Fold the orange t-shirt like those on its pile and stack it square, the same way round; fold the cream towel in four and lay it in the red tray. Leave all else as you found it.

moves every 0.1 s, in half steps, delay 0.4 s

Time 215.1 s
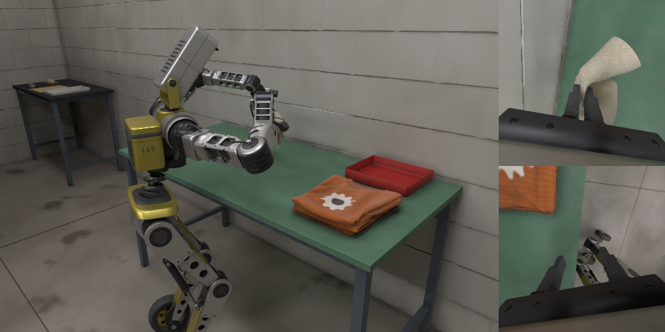C521 R512620566500600500454500411059e504588498 L531612710546577545446564446009e440566716

R499500498 L494498506502498499500 B499500494
R497500497500502500500 L492500507 B500500493
L492500509501498502500 B500500492
R501500497 L491500511501498502500 B499500492
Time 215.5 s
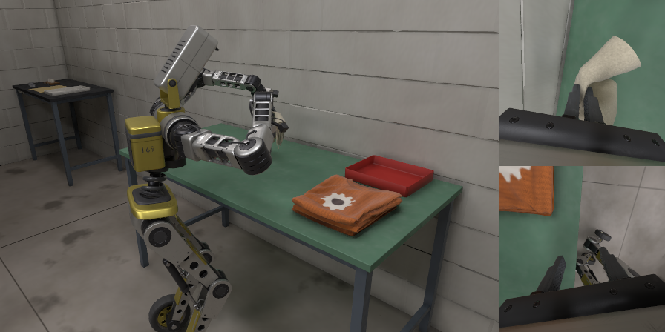C521 R512620564500600500453500412059e502588497 L531612710546577545445564446009e441566716

L489498512502498499500 B499500491
R499500496 L488498514502498499500 B500500490
L488500516500496500500 B500500489
R499500498500502500500 L486502517 B499500488
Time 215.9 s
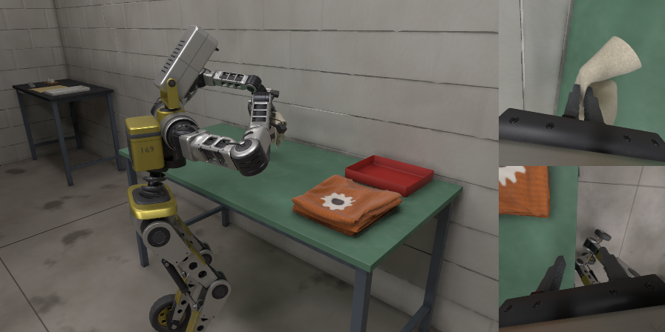C521 R510620562499600500450500413059e499588495 L532612709546577545445564447009e442566716

L484500516502496499500 B499500488
R497500497 L483498518502496499500 B499500487
L483500520501496502500 B499500486
R499500498 L481502521501496502500 B499500486
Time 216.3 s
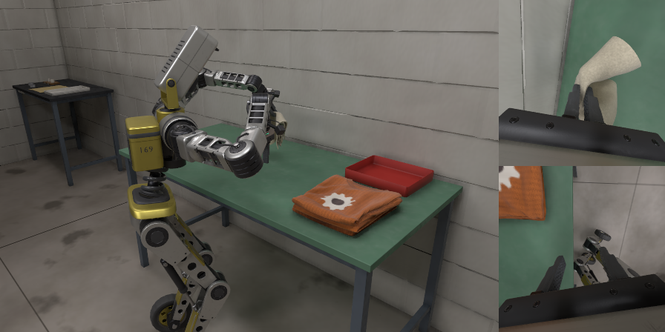C521 R509620558499600500447500415059e496588492 L533612709546577544445564447009e443567717

L479500521502496499500 B499500485
R499500498 L478500524502494499500e478498509 B499500484
L478498524500494500500 B499500484
R499500496500502500500 L478498524500496500500 B499500483
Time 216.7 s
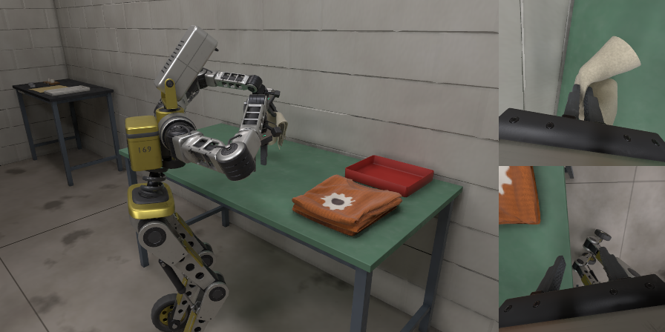C521 R507620554500600500443500418059e490589488 L533612708546577544444564447009e443568717

L477500526501496502500 B499500482
R497500499 L477500526503494501500 B499500482
L476500529502492499500 B499500482
R499500498 L474500531500492500500 B499500481
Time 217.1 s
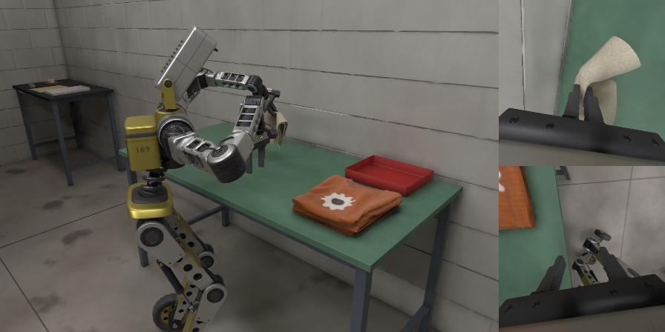C521 R504620549500600500439500421059e484589485 L533612707547576544445564447009e444568718

L472498530500494500500 B499500480
R499500498 L474498529503494501500 B499500479
L472500532503494501500 B499500479
R499500498 L470500532500492500500 B499500479
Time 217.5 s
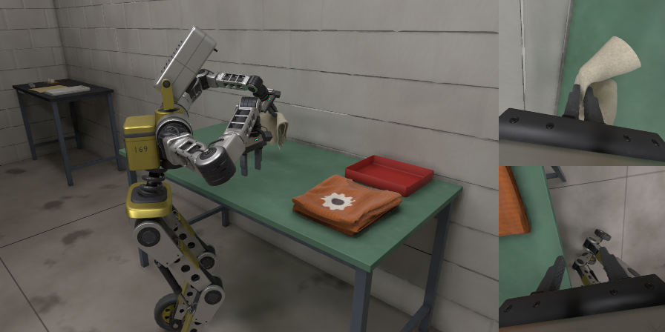C521 R500620544500600500434500425059e477589481 L534612707547576544445565447009e446570719

R497500499 L469500535500492500500 B499500478
R497500499500502500500 L469498535502492499500 B499500478
R499500498 L469500535502492499500 B498500478
L469500535500492500500e468510512 B498500477
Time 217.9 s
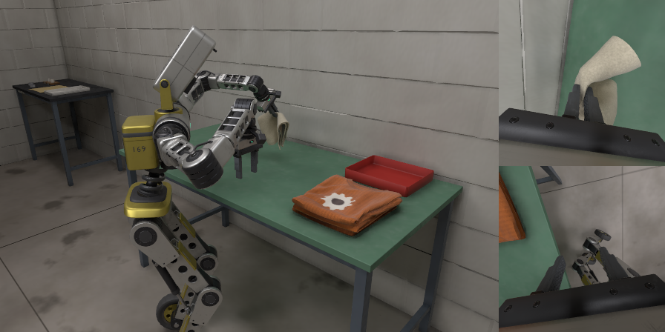C521 R496620539500600500430500429059e469589477 L534612707547577544444564448009e447572720

L467500536501492502500e468510512 B499500476
R499500498 L467500536501492502500e468514512 B499500476
L468502537503492501500 B499500476
L466498538502490499500 B498500476
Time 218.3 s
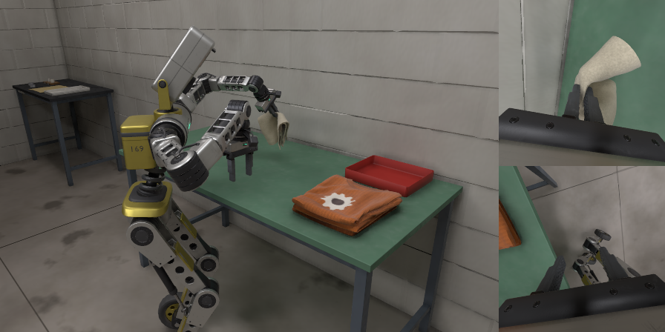C521 R491620533500600500425500434059e460589474 L534612706547576544444565448009e448575722

L467498540500490500500 B498500476
R498500501 L465500541500492500500 B498500475
L464500539502492499500 B499500475
L464500539503490501500 B499500475
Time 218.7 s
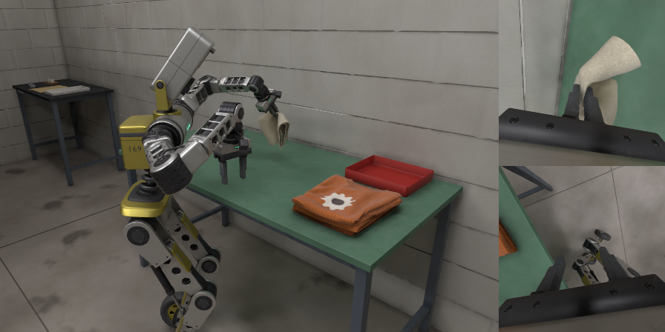C521 R486620528500600500420500440059e450589471 L535612706547576544443564449009e450578722

R499500498 L465500541501490502500 B499500475
L465500541500490500500 B498500474
L465498541502492499500 B498500474
L465498541503492501500 B498500474
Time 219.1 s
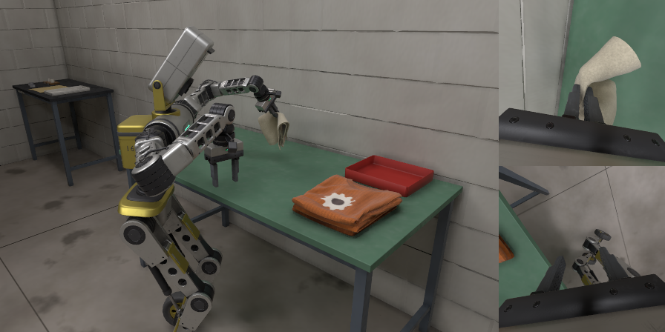C521 R480620523500600500416500446059e440589468 L535612706548576543444565448009e451584723

L463500543501490502500 B499500475
L463500543500490500500 B499500475
L463500541502490499500 B499500474
L463500541502490499500 B498500474
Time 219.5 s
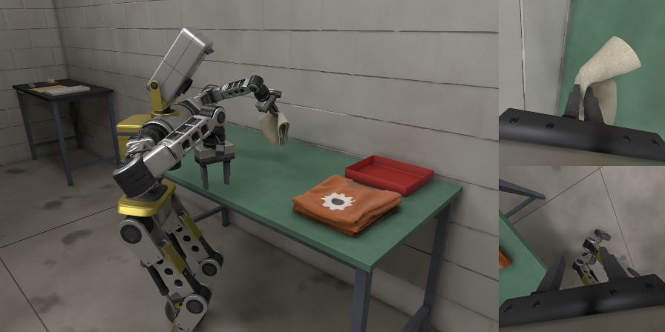C521 R473620518500600500412500453059e429589467 L535612705548576543443565449009e453591722

L465500541501490502500 B498500474
L465500541500490500500e471536503 B498500475
L463500541502490499500e475540500 B499501475
L463500541503490501500 B499501475
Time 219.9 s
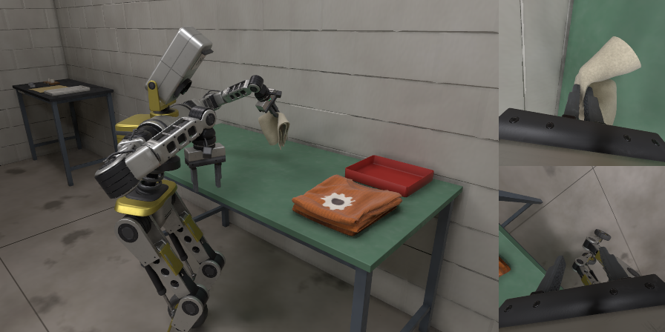C521 R466620514500600500409500460059e419589466 L535612705548576543444565449009e455598721

L465500541501490502500 B499500474
L464500539500492500500 B498499475
R499500498 L462500539502492499500 B498500475
R500500500 L463500541503490501500 B499500476
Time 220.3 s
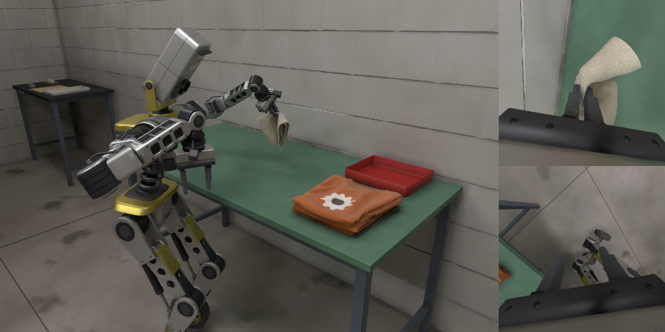C521 R459620510500600500406500467059e408589466 L535612705548576543444565448009e458605719

L465502543501490502500 B499500476
L467500540500490500500 B499500476
R500500500 L464498539502490499500e467512502 B498500476
L466500538503492501500e464506505 B498500477
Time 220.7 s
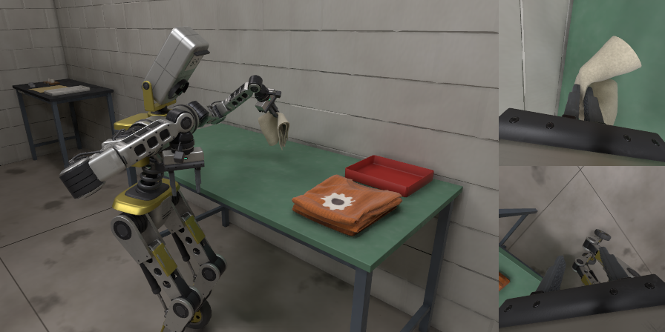C521 R451620507500600500403500474059e397589467 L535612705548576543444565449009e460611715

R503500501 L466500538503492501500e467508502 B499500477
L466500538500492500500e465510503 B499500477
L468500537500492500500 B499500478
R500500500 L466500538500490500500 B499500479
